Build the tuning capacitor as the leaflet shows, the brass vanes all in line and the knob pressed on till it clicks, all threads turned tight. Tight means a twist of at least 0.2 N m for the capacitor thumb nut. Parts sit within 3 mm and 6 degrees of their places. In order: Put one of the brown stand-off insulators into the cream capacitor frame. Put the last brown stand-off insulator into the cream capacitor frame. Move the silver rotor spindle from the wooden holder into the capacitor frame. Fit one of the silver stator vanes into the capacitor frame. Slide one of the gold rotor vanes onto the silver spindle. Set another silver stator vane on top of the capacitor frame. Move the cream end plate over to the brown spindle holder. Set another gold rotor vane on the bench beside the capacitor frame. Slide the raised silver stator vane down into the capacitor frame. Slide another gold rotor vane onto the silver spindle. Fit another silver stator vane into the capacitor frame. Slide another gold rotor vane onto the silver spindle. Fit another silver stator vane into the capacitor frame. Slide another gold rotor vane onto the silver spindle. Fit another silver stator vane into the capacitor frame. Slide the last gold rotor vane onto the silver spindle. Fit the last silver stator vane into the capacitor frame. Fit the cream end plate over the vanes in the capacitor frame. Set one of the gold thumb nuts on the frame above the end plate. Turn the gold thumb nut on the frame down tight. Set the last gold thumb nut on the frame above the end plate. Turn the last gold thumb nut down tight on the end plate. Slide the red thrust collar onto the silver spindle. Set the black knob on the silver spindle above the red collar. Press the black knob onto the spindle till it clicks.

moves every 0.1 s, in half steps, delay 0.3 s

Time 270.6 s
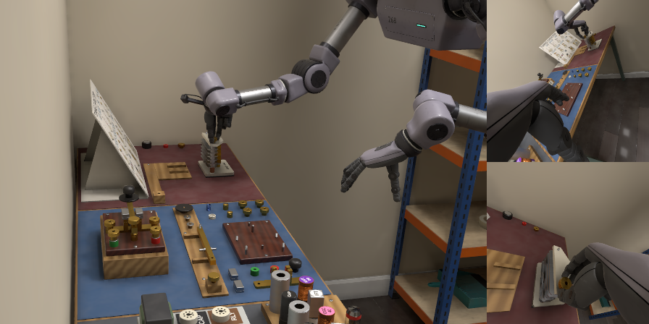C520 R482648706501600505529495596017t515530624i522564626m505562625r488543556l472540551e554593700 L581634574495600502591505458096t515512623i526395624m505394625r484394622l460398603e681593583

hold
Rt501505498i499494498
R500500500500498500500t500502500i500498500m500499500
R500500500500496500500t500501500i500501500m500501500
R500500498500492500500t500501500
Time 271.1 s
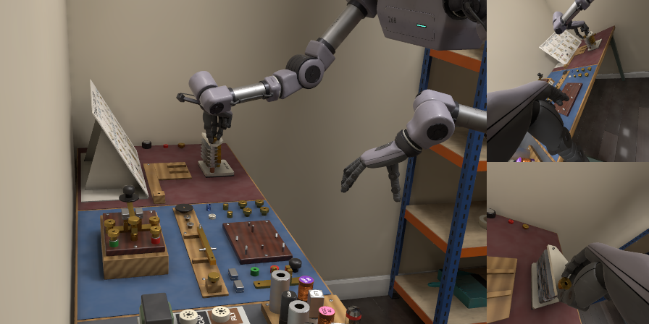C520 R482648706502600505538495592018t515530624i522564626m505562624r488543556l472540551e550590699 L581634574495600502591505458096t515512623i526395624m505394625r484394622l460398603e681593583

R500500498500486500500t500500499i500501500m500501500
R500500500500466500500t500499500i500501500m500501500
R502500500500442500500t500497500i500503500m500503500
R502502500500418500500t500494500i501506499m500507500r500499503l500499502
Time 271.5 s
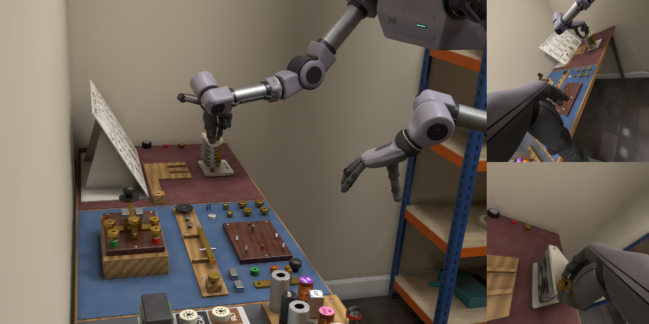C520 R482648706502600505535494593020t515529624i522565626m505563625r488543556l472540551e551591699 L581634574495600502591505458096t515512623i526395624m505394625r484394622l460398603e681593583

R502502500500400500500t500495500r500498506l500499504
R502500502500390500500t500497500i500503499r500497507l500499504
R502500502500388500500m500501500r500499506l500499505
R502500502500390502500i500499500r500500504l500499504
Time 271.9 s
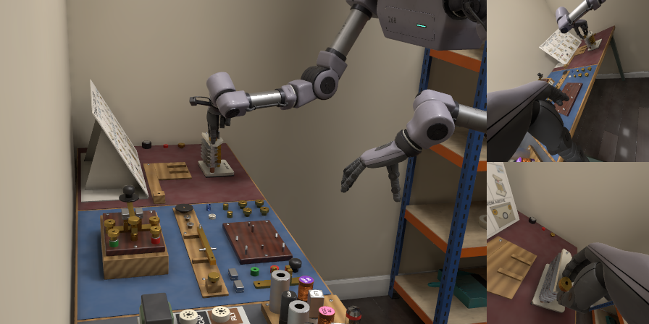C520 R482648706500600505484495599029t515525624i522569625m505568625r488542557l472540552e562599702 L581634574495600502591505458096t515512623i526395624m505394625r484394622l460398603e681593583

R500500502498392502500r500500503l500499504
R500500502498390500500
R498500502498390500500
R498500502498392502500
